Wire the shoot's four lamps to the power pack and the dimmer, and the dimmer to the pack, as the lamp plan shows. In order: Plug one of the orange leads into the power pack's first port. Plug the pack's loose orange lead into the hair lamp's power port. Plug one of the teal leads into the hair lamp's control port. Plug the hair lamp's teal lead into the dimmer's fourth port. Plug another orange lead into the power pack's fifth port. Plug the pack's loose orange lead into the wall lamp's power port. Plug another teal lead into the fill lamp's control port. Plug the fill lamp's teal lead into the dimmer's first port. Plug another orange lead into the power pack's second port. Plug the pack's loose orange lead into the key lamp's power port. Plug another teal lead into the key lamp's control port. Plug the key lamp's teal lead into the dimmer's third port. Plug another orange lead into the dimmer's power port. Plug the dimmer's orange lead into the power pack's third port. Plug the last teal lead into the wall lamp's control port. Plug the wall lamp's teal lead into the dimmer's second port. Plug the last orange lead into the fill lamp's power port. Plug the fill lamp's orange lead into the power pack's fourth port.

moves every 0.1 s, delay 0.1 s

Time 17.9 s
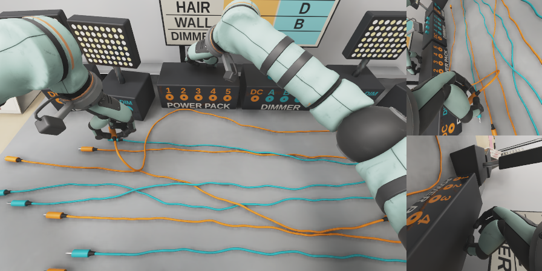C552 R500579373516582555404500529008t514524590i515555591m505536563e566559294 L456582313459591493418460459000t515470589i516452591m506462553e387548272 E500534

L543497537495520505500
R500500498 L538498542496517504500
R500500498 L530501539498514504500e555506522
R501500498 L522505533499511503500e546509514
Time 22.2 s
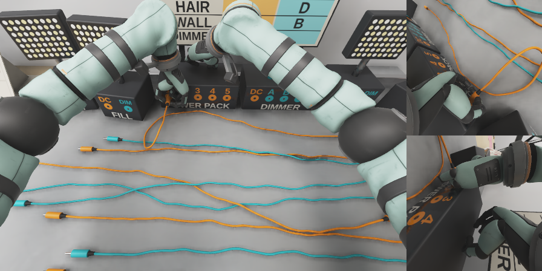C552 R501578373516582555404500529012t515522591i514557591m505536563e566559294 L475592349447585505415447501005t517474589i516449591m506462553e433554294 E500534

L500499498500500500500t500501500i500498500m500500501
L501497498t498500501i499498501m500501504
L504490495m500502506
L507482490t498500501m500501506
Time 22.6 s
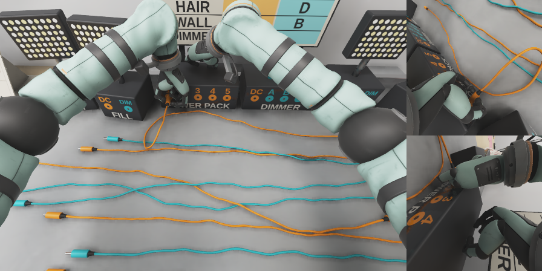C552 R501579373516582555404500529011t514522591i514557591m505536563e566559293 L476591349447585505415447501008t516475590i515447591m506463555e433554294 E500534

L501476478m500500505
R500498498 L490472467500498499500
R499493497 L470478467501494498500m500499502
R500488494500501500500 L452486473502490497500
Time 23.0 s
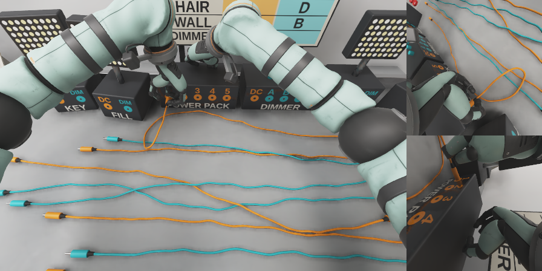C552 R500578372516582555404499529011t514522591i514557591m505536563e566559293 L473581338448585505415448498008t515475590i515446591m506464561e425549293 E500534

R501486490499504501500 L443493481502487496500
R504488487497508503500t500501500 L440497486502485495500t499502500i499498500e448506472
R507493482495513506500i500499500 L439499488502484495500e452508468
R509498477494517508500 L439500490503484495500
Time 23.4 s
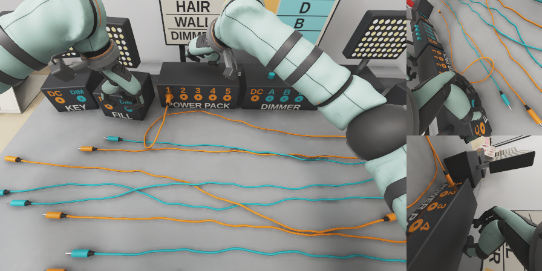C552 R502573368518584551407497537011t515522591i514557591m505536563e569557294 L449579331454589500413455479010t515476590i515445591m506463562e400549283 E500534

R511501475494520509500 L438499491503483495500
R511504475493522509500 L438499491504482495500
R511505475492522509500 L439499492504482495500
R512505474492522509500 L440499494504481494500
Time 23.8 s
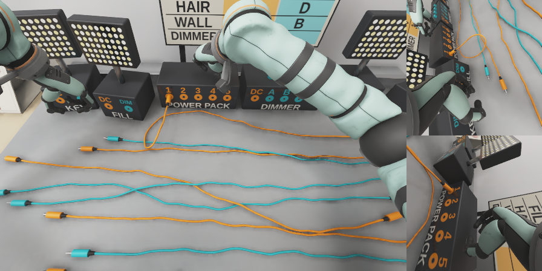C552 R506575357520591537424490564010t515523591i514556591m505536563e575560292 L422579327463593494419464454011t514477590i514444591m506463562e381549265 E500534

R512506474493522509500 L440498495505480494500
R512505474493522509500 L440498495505480494500
R512505474492523509500 L440499495505479494500
R511505474492522509500 L439499495506479494500
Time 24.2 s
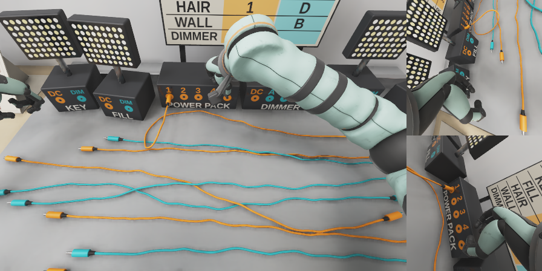C552 R511578345516596521451489587010t515523591i514556591m505536563e580563290 L395580325475596491434476429011t514477590i514444591m506463562e371544247 E500534

R511506475492522509500e502500499 L439498496506478493500e494491477
R511506475492522509500e506501498 L440498498506476493500
R510505477493519508500 L442499502507474493500
R509504480494516506500 L445500504507474492500
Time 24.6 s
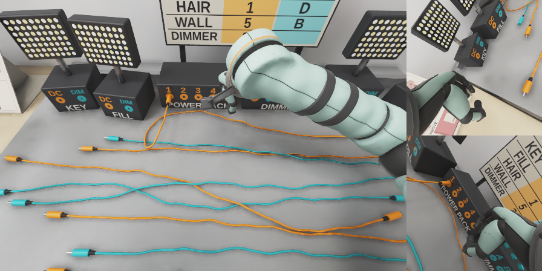C552 R515581334506600507483494598010t515523591i514556591m505536563e584563289 L368580325489599494461490408011t514477590i514444591m506463562e368539235 E500534

R507502485495513505500 L457499504506478493500
R505501489497509503500 L471499503504483495500
R503500494498505501500 L486499501502490498500
hold
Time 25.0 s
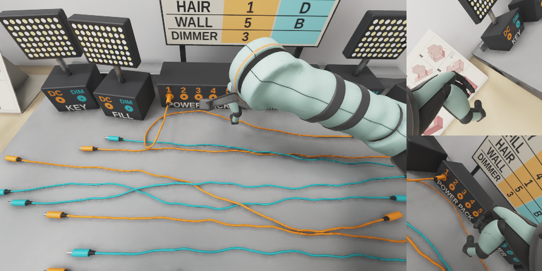C552 R517582329501600501500499600010t515523591i514556591m505536563e587561288 L351580327501600500490500401011t514477590i514444591m506463562e368540234 E500534

hold
hold
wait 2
L502499498
L503499497
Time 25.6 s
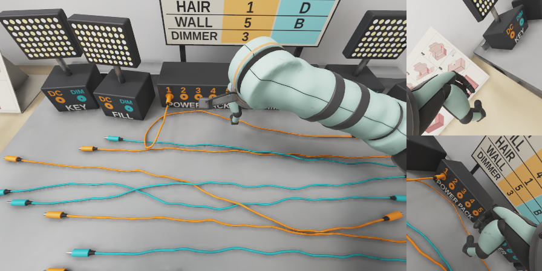C552 R517582329501600500501500600010t515523591i514556591m505536563e587560289 L351580327500600500491500400011t514477590i514444591m506463562e368540234 E500534

R500499498 L503498497
hold
hold
hold
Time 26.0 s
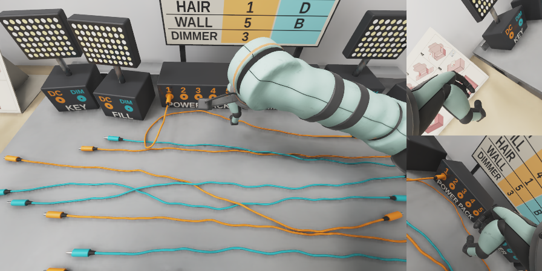C552 R517582328501600500501500600010t515523591i514556591m505536563e587560289 L352580327500600500491500400011t514477590i514444591m506463562e367540234 E500534

B500496500
B500487500
B500476499
B499466499
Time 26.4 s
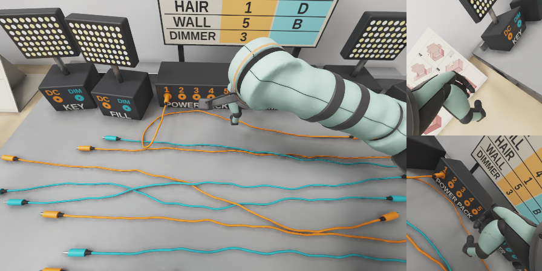C552 R518582328501600500501500600010t515523591i514556591m505536563e587560289 L353581327501600500491500400011t514477590i514444591m506463562e368539234 E500534

B499458499
B499450498
B499443498
B499438498
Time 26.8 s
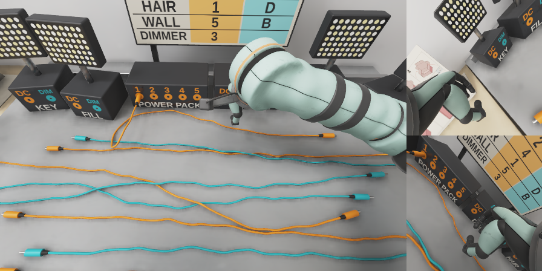C552 R518582328501600500501500600010t515523591i514556591m505536563e585561289 L352580327500600500491500400011t514477590i514444591m506463562e365539233 E500534

B499436498
B499434498
B499434498
B499437498
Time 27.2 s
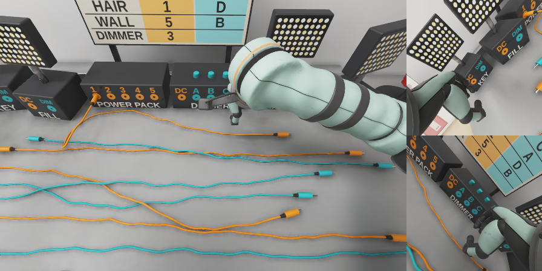C552 R517582328501600500501500600010t515523591i514556591m505536563e583560289 L352580327500600500491500400011t514477590i514444591m506463562e364539233 E500534

B499442498
R499498499 B499447499
B499454499
B499462499
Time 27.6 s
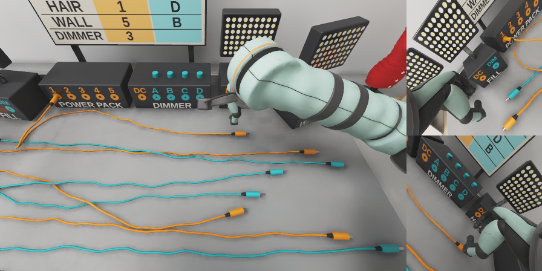C552 R517582328500600500501500600010t515523591i514556591m505536563e583560289 L351580327500600500491500400011t514477590i514444591m506463562e364540234 E500534

B499472499
B500483499
hold
hold
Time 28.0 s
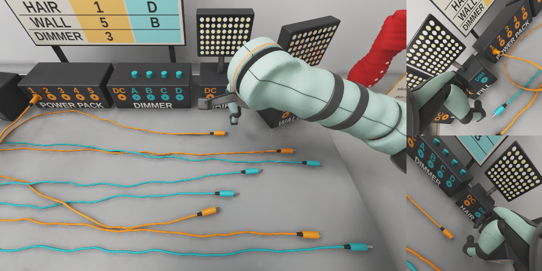C552 R517582329500600500501500600010t515523591i514556591m505536563e585560289 L351579327500600500491500400011t514477590i514444591m506463562e366540234 E500534

hold
hold
hold
hold
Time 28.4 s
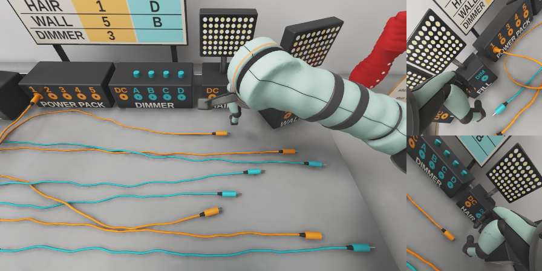C552 R517582328501600500501500600010t515523591i514556591m505536563e587560289 L352580327500600500491500400011t514477590i514444591m506463562e368540234 E500534

hold
hold
hold
hold
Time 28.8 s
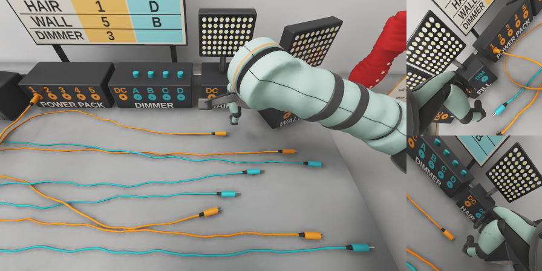C552 R517582328501600500501500600010t515523591i514556591m505536563e587560289 L352580327500600500491500400011t514477590i514444591m506463562e368540234 E500534

R496508499
R490518499500499501500
R486525499500498501500
R486529499
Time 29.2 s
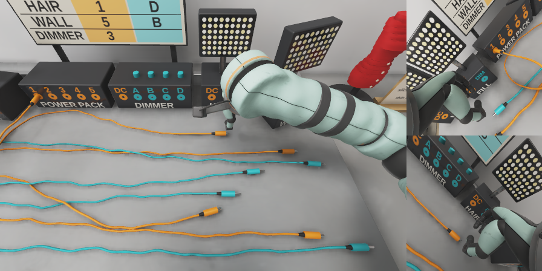C552 R514588329500600500500500600010t515523591i514556591m505536563e585564289 L352580327500600500491500400011t514477590i514444591m506463562e367540234 E500534

R491528499500499500500
R496523499
R499516498
R500510498
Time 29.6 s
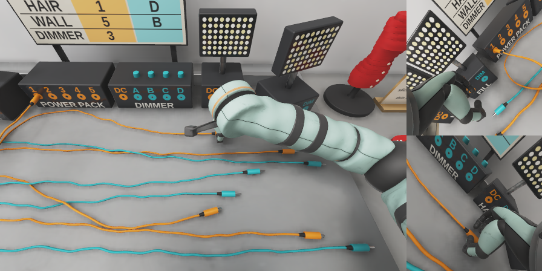C552 R510600329500600499499501600010t515523591i514556591m505536563e582572287 L352580327500600500491500400011t514477590i514444591m506463562e368539234 E500534

R501504499
hold
hold
Rt500502500i500498501
Rt500504500i500496501
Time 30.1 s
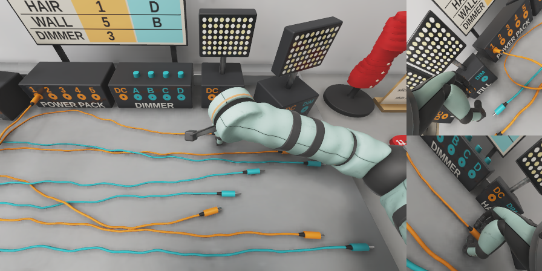C552 R510602329500600500499500600010t515523591i515555591m505536563e582574287 L352580327500600500491500400011t514477590i514444591m506463562e368540234 E500534

Ri500496501
Rt500503500i500495500
Rt500502500i501495500
Rt500502500
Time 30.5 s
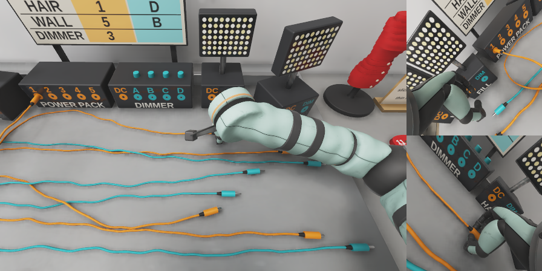C552 R510602329500600500499500600004t515527591i515550591m505536563e582574287 L352580327500600500491500400011t514477590i514444591m506463562e367540234 E500534

Rt500501499i500498499m500500499
Rt501510494i502490494m500500498
Rt502517489i503484489m500500497
Rt503519488i504483488m500500497
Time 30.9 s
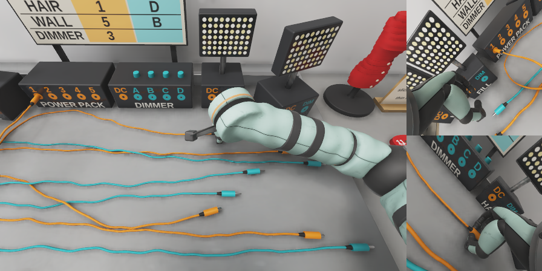C552 R510602329500600500499500600001t515529589i516548590m505536561e582574286 L352580327500600500491500400011t514477590i514444591m506463562e367540234 E500534

Rt503520489i503482488m500500497
Rm500500497
Rt503519489
Rm500500497
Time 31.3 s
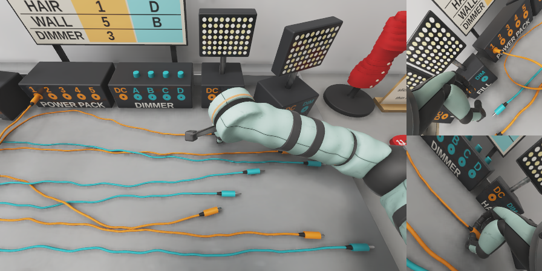C552 R510602329500600500499500600000t514530589i516547590m505537558e582574286 L352580327500600500491500400011t514477590i514444591m506463562e367540234 E500534

hold
hold
Rm500500498e503488504
Re507471508
R500499499e506464509
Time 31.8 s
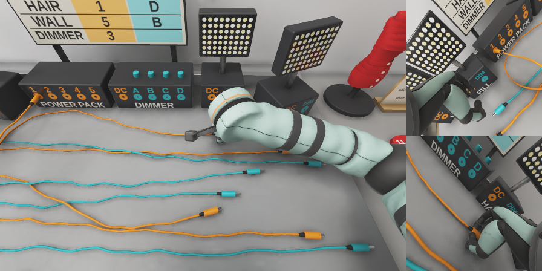C552 R510602329500600500499500600000t514530589i516547590m505537555e582571287 L352580327500600500491500400011t514477590i514444591m506463562e367540234 E500534

Rm500501499e504463507
R501499499e502469505
Re501484503
hold
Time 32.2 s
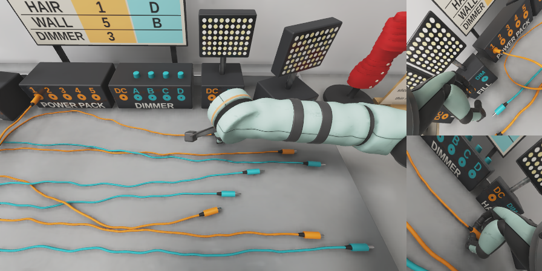C552 R510602329500600500499500600000t514530589i516547590m505537553e584556291 L352580327500600500491500400011t514477590i514444591m506463562e367540234 E500534

hold
hold
hold
R501493499
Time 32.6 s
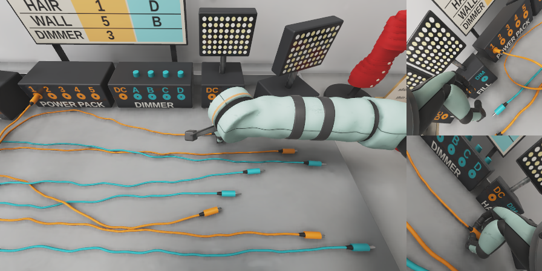C552 R510602328500600500499500600000t514530589i516547590m505538553e585554291 L352580327500600500491500400011t514477590i514444591m506463562e368539233 E500534

R502486498500499500500
R503477495500495500500
R505472490500490500500
R508480481500478500500
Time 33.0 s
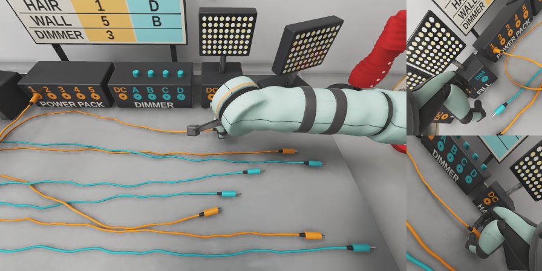C552 R511595327500600500493500600000t514530589i516547590m505538553e586551290 L352580327500600500491500400011t514477590i514444591m506463562e368539233 E500534

R511491473500468500500
R513497470500463500500
R513499468499462500500
R512499468499462500500
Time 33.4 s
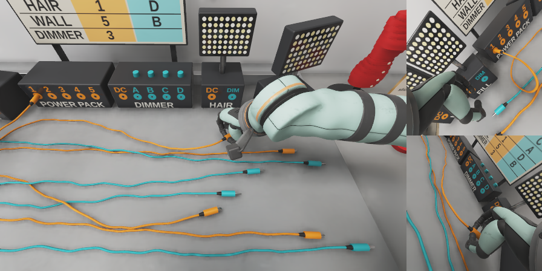C552 R515591316501600500448500585000t514530589i516547590m505538553e599551284 L352580327500600500491500400011t514477590i514444591m506463562e367539233 E500534

R512499468499462501500
R512499468499462501500
R513499468499462500500
R513499468499462500500t505519489
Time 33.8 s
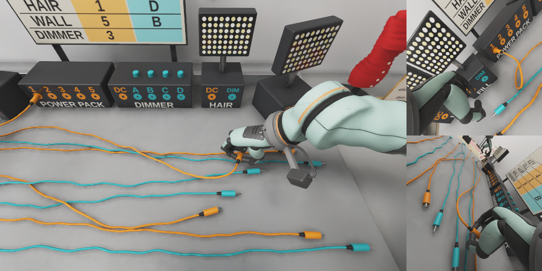C552 R520591302501600501410500543000t514530589i516547590m505538553e611552274 L352580327500600500491500400011t514477590i514444591m506463562e367539234 E500534

R512499468499462501500
R511502471499465500500
R509507476499471500500
R506515485499483500500
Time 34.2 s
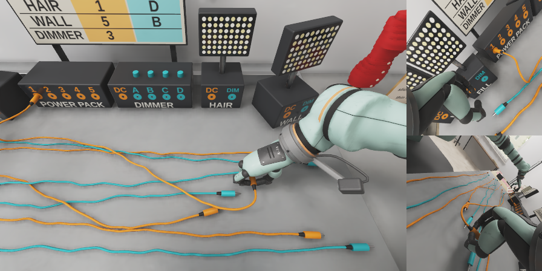C552 R525592289500600501400500490000t516530589i516547591m505538553e616553269 L352580327500600500491500400011t514477590i514444591m506463562e367540234 E500534

R503520493499493500500
R501518497
R501512499
R501505499
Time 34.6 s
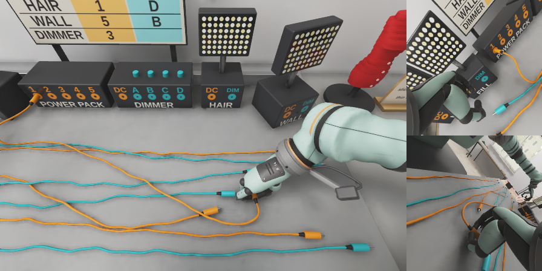C552 R526600286500600500402500479000t516530589i516547591m505538553e616558268 L352580327500600500491500400011t514477590i514444591m506463562e367539234 E500534

hold
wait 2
R500499500
R500500500t501515492i503485491
Rt500505498i501494498
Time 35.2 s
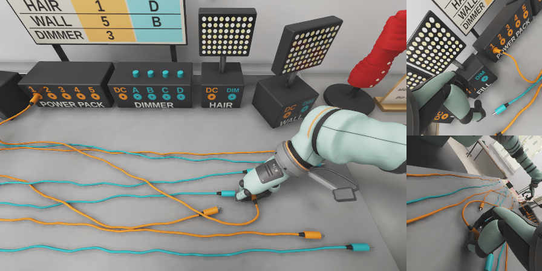C552 R526601286500600500402500480000t516530589i516547591m505538553e616559268 L352580327500600500491500400011t514477590i514444591m506463562e367540234 E500534

Rt500499500i501500500
Rt500499500i500501500
Rt501499499i500501499
Rt500498499i499502499
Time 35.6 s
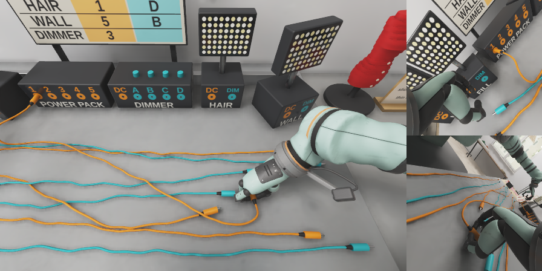C552 R526601286500600500402500480003t516527590i516549592m505538553e616559268 L352580327500600500491500400011t514477590i514444591m506463562e367540234 E500534

Rt499495500i499506499m500500501
Rt498492501i499509500m500499505
Rt498495501i499506500m500500505
Rt499498501m500500505
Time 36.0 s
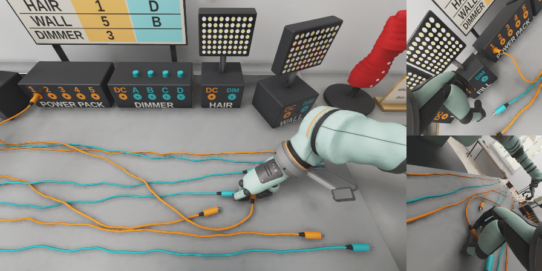C552 R526601286500600500402500480011t515522590i515555591m505537555e616559268 L352580327500600500491500400011t514477590i514444591m506463562e367540234 E500534

Rm500500505
Rt500501500i500500501
hold
Rm500500501
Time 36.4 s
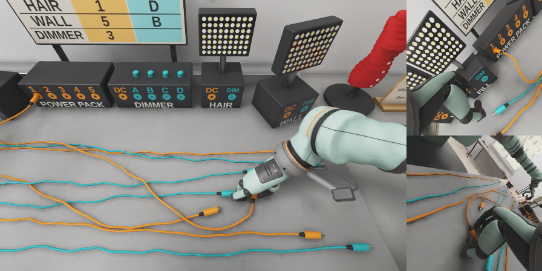C552 R526601286500600500402500480014t514521591i514558591m505537561e616559268 L352580327500600500491500400011t514477590i514444591m506463562e367540234 E500534

hold
hold
hold
R501493499 L511498496500502500500
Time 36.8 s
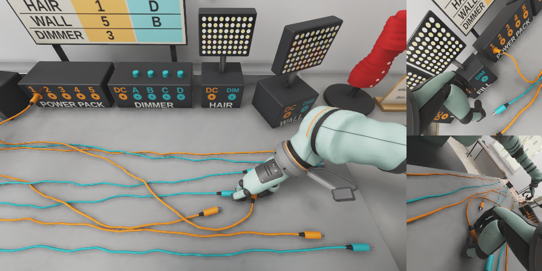C552 R526601286500600500402500480013t514521591i514558592m505537562e616559268 L352580327500600500491500400011t514477590i514444591m506463562e367540234 E500534

R501487499 L522498494500504500500
R501483501 L534497491500507500500
R501480505501501500500 L545498489500510500500
R499477511503502500500 L554498487500512500500e511456494
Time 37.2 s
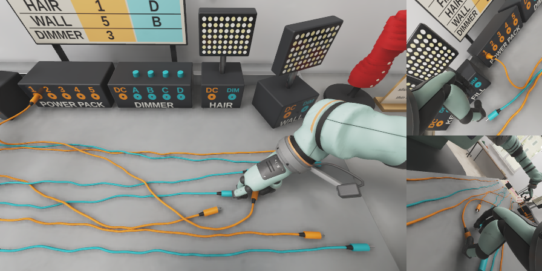C552 R526597287500600500402500480013t514521591i514558592m505537562e616556268 L360580326500600500485500401011t514477590i514444591m506463562e368534230 E500534

R498475518504503500500 L560499486500512499500
R498475524506504500500 L560499484500512499500
R496475527507505500500 L559499484500513499500
R495475528507505500500 L559498485500513499500e506490502
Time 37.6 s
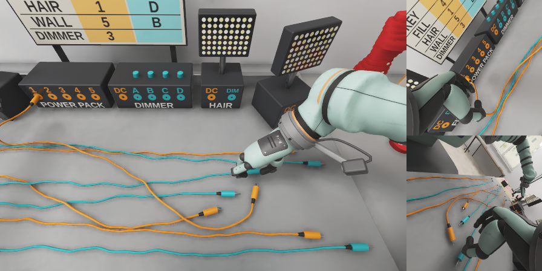C552 R524587295500600506401501484013t514521591i514558592m505537562e614551272 L385581321499600500468500405011t514477590i514444591m506463562e374516229 E500534

R496478526506504500500 L556498487500512499500
R498487516504503500500 L535498491500508499500e496508503
R500495505 Le489520499
Le487524497
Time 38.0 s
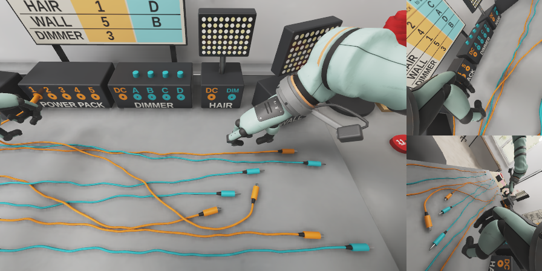C552 R523579306501599514401503490013t514521591i514558592m505537562e610547275 L406581316499600500453499412011t514477590i514444591m506463562e375513230 E500534

R499495502502500500500t500503500i500497500 L507498495500502499500e486531499
R498487514504502500500t500504499i501496498 L530499490500506499500e482550504
R497480525506505500500t499500500i500499500 L550499487500510500500
R496477529507505500500t500502499i501497499 L558499487501512500500
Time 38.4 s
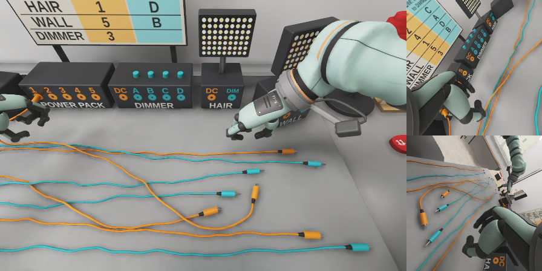C552 R522576309502599517400503492010t515523590i515555591m505537562e609546276 L413581315500600500449500414011t514477590i514444591m506463562e369527230 E500534

R496476529507505500500t501509496i502490496m500500498 L560499487500513500500
R496476528507505500500t501501500i500499500m500500501 L560499486500513500500
R496476529508505500500t500498501m500500501 L560498486500513500500
R496477529508505500500t500496502 L560498487500513499500
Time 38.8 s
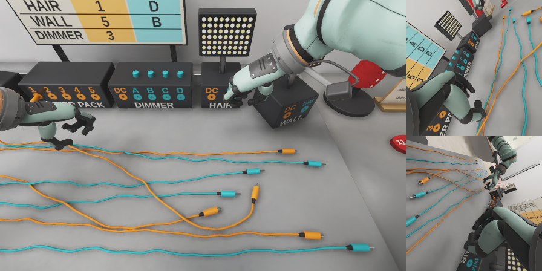C552 R520566323504597526400504500002t515528588i516549589m505537561e604541280 L439581309499600500434500425011t514477590i514444591m506463562e369545243 E500534

R496477529508505500500 L560499487500513499500
R496476529508506500500 L559500487500513499500
R496476529508506500500 L559500487500513499500
R496476528508505500500 L559499486499512499500e542516544
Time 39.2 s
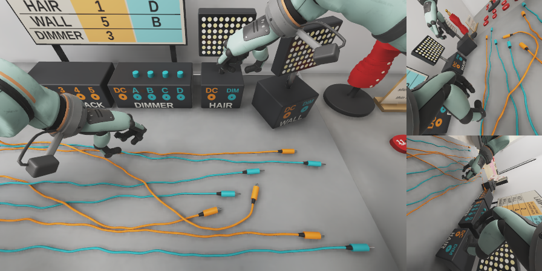C552 R518556337507593536400504508008t515524590i515554591m505537563e597537285 L465581304499600501420500440011t514477590i514444591m506463562e380555263 E500534

R495476528508505500500 L559499486499512499500e547514541
R495476529508505500500 L559500487500513499500e550511537
R495476529508505500500 L559500487500513499500e552510532
R496476528508505500500 L559500487500512499500e555508526
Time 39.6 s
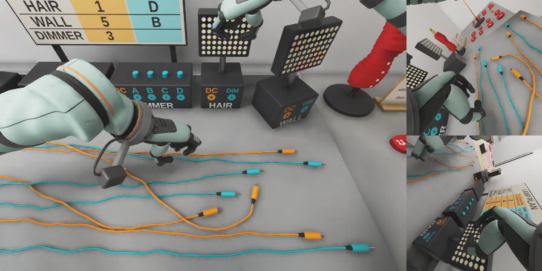C552 R516546350510589544401503516008t515524590i515554591m505537563e588533288 L491582298499600500410499456011t514477590i514444591m506463562e401559282 E500534

R496477527508505500500 L558501487500512499500e555508520
R496480523507505500500 L556505487499512499500
R496483519506504500500 L548510489499510499500
R497487514505503500500 L529517494500506498500
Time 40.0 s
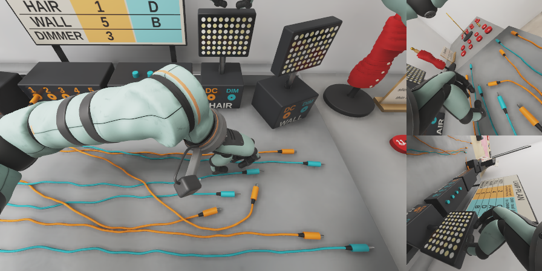C552 R514537363514585552403501524008t515524590i515554591m505537563e579529291 L517583293498600500404499474011t514477590i514444591m506463562e425561292 E500534

R498491509 L512519497500503498500
L502511499
R498497500
hold
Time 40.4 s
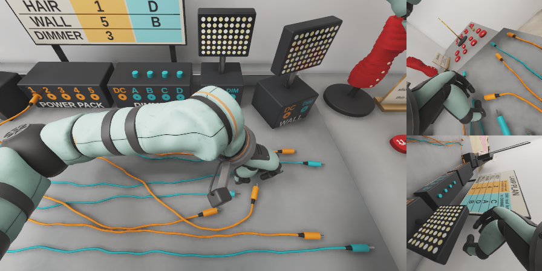C552 R514534368515583554404500526008t515524590i515554591m505537563e575527291 L525590291499600500402499480011t514477590i514444591m506463562e433566292 E500534

L500499499
hold
hold
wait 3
L498499500
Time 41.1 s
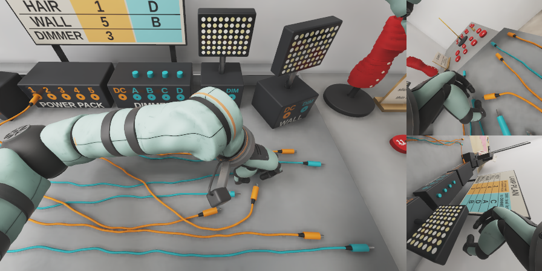C552 R513533368515582555404500526008t515524590i515554591m505537563e575527292 L525590291500600500402500480011t514477590i514444591m506463562e432567292 E500534

R499498498
L499498499
hold
hold
L500500497500503500500
